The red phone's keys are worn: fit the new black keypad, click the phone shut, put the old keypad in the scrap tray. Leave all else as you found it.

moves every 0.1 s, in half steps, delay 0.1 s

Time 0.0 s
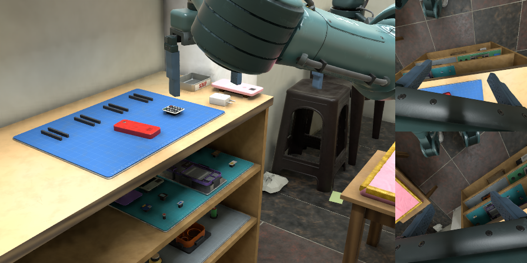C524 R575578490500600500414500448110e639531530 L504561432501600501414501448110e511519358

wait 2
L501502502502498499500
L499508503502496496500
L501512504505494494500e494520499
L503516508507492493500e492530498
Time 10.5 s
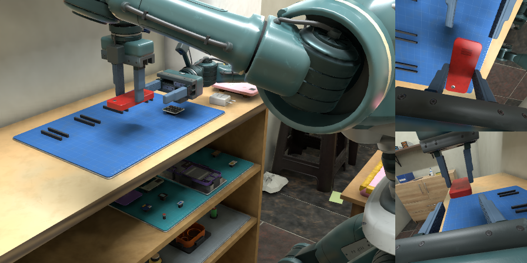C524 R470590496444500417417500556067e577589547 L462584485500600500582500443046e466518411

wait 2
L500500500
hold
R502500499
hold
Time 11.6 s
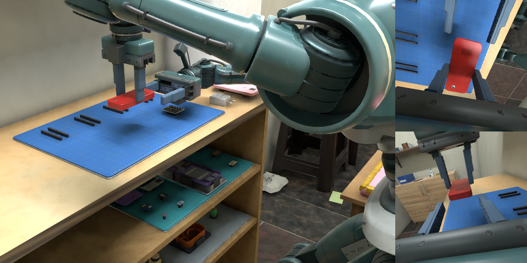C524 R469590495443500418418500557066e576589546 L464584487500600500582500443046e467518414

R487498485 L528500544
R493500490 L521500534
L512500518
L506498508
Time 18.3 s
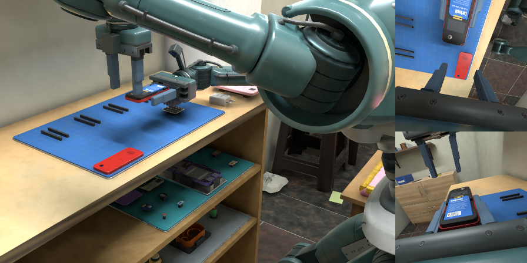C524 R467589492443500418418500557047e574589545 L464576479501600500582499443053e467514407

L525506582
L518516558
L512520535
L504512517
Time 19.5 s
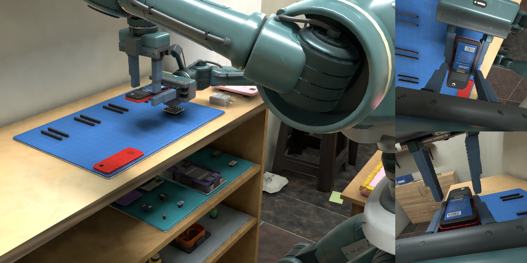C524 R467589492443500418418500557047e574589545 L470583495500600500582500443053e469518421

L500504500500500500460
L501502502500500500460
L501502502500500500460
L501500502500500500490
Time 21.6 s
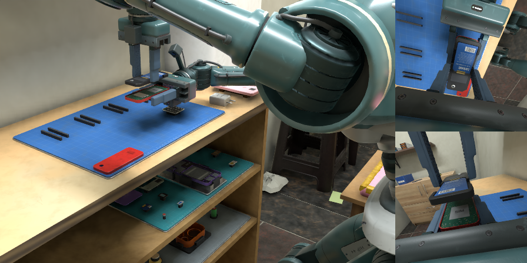C524 R467589492443500418418500557047e574589545 L470575496500600500582500443042e470514421

hold
hold
L480502482
L460502459
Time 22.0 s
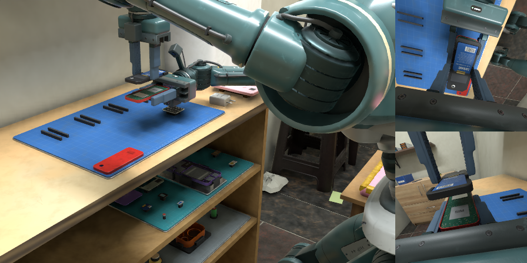C524 R467589492443500418418500557047e574589545 L468575494500600500582500443042e470514419

L439500440
L428502426e484506434
L424510421e487508431
L427522424e488514440
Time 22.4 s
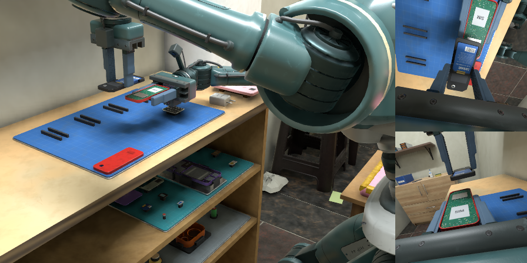C524 R467589492443500418418500557047e574589545 L453576479500600501582500443042e466516405

L438552438
L457582454
L478602474
L493604490
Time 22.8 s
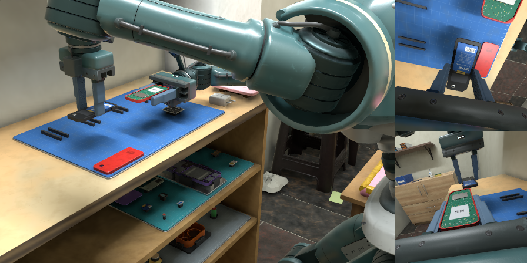C524 R467589492443500418418500557047e574589545 L443592469500600501582500443042e463525398

L501590497e492538513
L503570501500500500500e496524512
L501546502
L500526500
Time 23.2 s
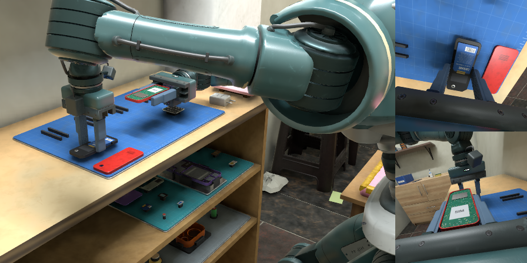C524 R467589492443500418418500557047e574589545 L443609469500600500582500443042e462531400

L500510500
hold
hold
L500504500500500500511
hold
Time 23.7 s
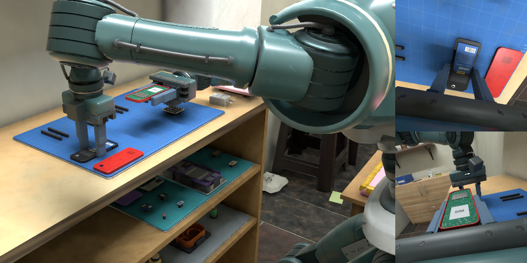C524 R467589492443500418418500557047e574589545 L443610469500600501582500443046e461532400

hold
hold
L500484500
L500460500
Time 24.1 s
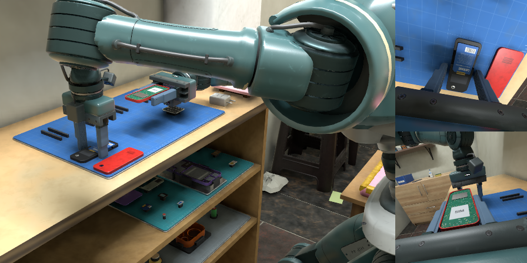C524 R467589492443500418418500557047e574589545 L443609469500600501582500443053e461531400

L500432500500500500505
L501408502
L510396510e510450500
L523398523e513448513
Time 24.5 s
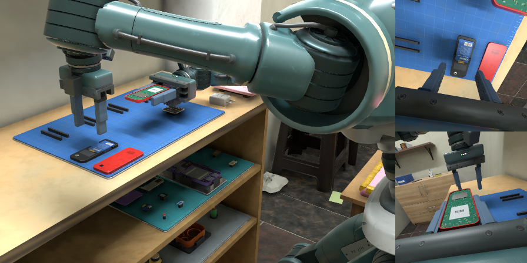C524 R467589492443500418418500557047e574589545 L444590470500600501582500443058e463523398

L541418542
L559450559
L571476568
L572496567e513486561
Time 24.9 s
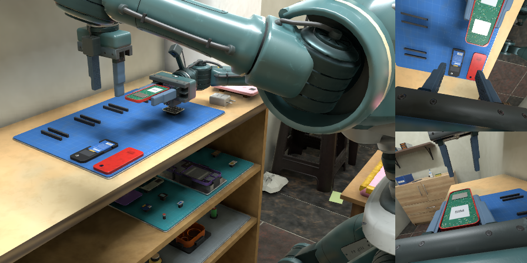C524 R467589492443500418418500557047e574589545 L456577481500600500582500443058e466517407

L560510556
L539520536
L520518518
L507510507
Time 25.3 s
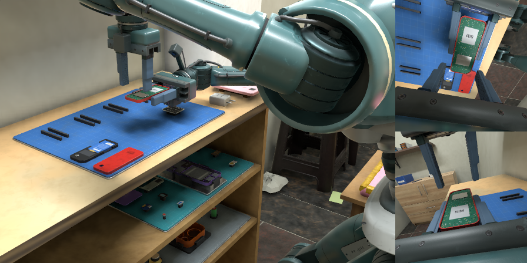C524 R467589492443500418418500557047e574589545 L466581490500600500582500443058e468516415

hold
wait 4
L499498498
hold
hold
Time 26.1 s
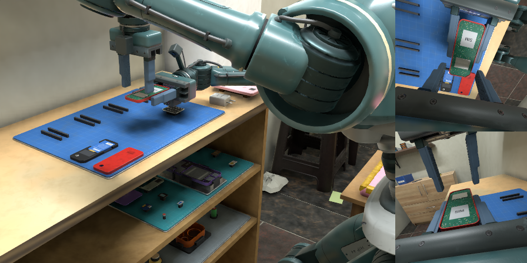C524 R467589492443500418418500557047e574589545 L466581490500600500582500443058e468517415

hold
L500514500
L500528500
L500526500
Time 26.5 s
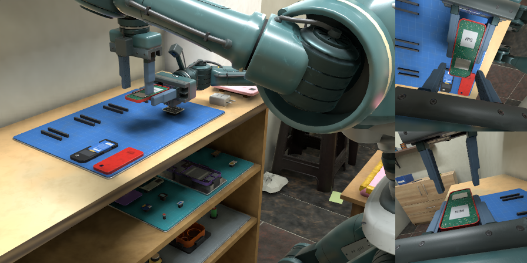C524 R467589492443500418418500557047e574589545 L466584490500600500582500443058e467518416

L500514500500502500500
L500506500
L500504500500500500484
L501502502
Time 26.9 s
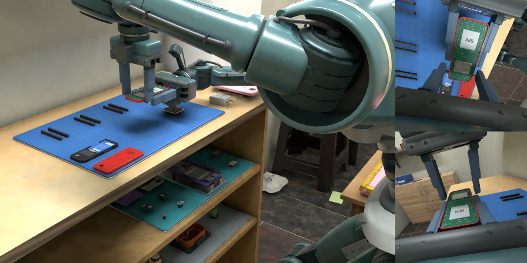C524 R467589492443500418418500557047e574589545 L466586490500600500582500442053e467519416

hold
L501500502
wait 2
R500500500500500500529
R501500502
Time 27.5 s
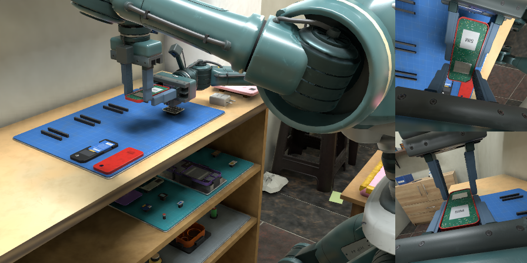C524 R467589492443500418418500557048e574589545 L466586490500600500582500442047e467519416

R506500508
R511500517502500499500
R524502532511498498500
R535504548524498496500 L499500498
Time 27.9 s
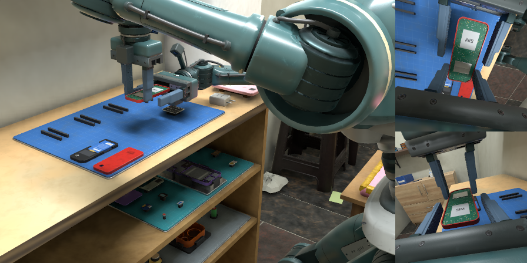C524 R469589494443501418418500557076e577587548 L466586490500600500582500442047e467519416

R540508552544496494500 L494508495
R543512548561494490500 L489520491
R545512549568494490500e525400558 L481538494
R547512551570494489500 L475552502
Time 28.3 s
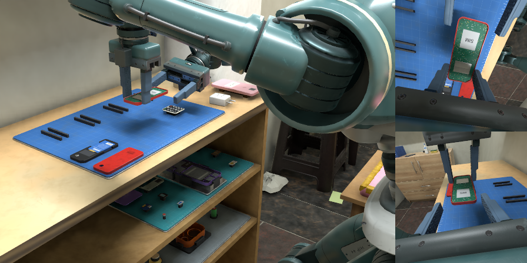C524 R478591506446534423416484552076e584570560 L464589489500600500582500442047e466522415

R547512555570494489500 L475566510e496534519
R546510553568494490500 L479570512e499534523
R547508555570494489500 L487562509
R548506557570496489500 L493552505500498500500
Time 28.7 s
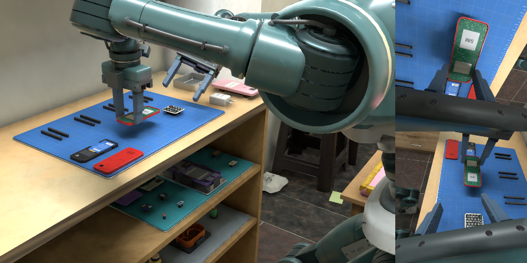C524 R489594517454573450412468535076e588553566 L459603491500600500582500443047e465529420

R549504558570496489500 L497534499
R547502558570494489500 L500518500
R543498556565494489500
R539496551558496489500 L500502500
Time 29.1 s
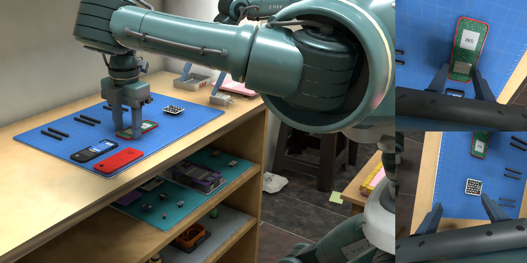C524 R500594530463593493408464513076e588543567 L458610492500600500582500443047e465532420

R531496539546496493500
R521498527533498495500
R512500514517500496500
R502500503
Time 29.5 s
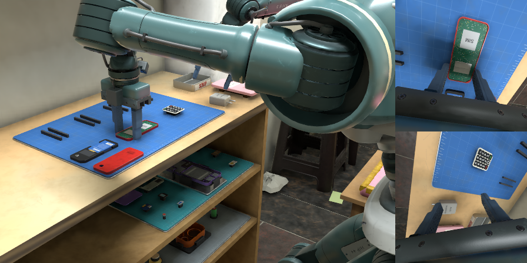C524 R506594538468592522406467500076e588541567 L458610492501600500582500443047e465532420

hold
hold
L500500500500500500512
hold
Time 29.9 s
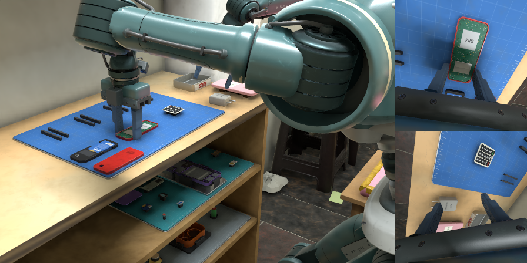C524 R506594538468592522406467500076e587541567 L458610492501600500582499443051e465532420

hold
hold
hold
L500490500
L500480500500504500472
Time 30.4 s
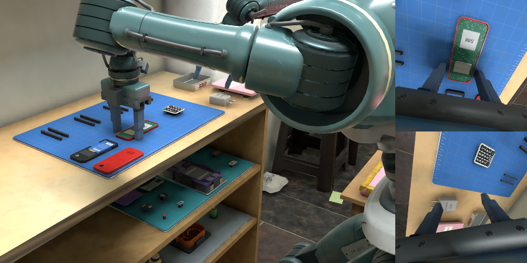C524 R506594538468592522406467500076e587541567 L458610491501600500582499443059e465532420

L501484502500528500500
L501492502500556500500
L502496503500578500500e500502500
L502494503500590500500
